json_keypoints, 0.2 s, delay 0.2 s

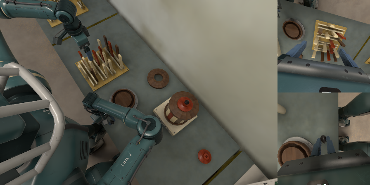R 244 46 42, 10 -37 -92, -98 -18 -3, 18. L 326 353 270, 0 0 -100, 0 100 0, 110. Base. Camera 256 -169 871, 24 30 -93, 81 -58 2
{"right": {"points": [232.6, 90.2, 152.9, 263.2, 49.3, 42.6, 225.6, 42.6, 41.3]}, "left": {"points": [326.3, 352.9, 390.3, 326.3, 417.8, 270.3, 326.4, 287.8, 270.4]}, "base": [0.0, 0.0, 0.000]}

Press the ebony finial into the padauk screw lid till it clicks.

{"right": {"points": [258.5, -13.1, 171.8, 287.5, -36.4, 57.3, 267.9, -38.8, 54.6]}, "left": {"points": [326.3, 352.6, 390.5, 326.3, 417.6, 270.5, 326.4, 287.6, 270.5]}}
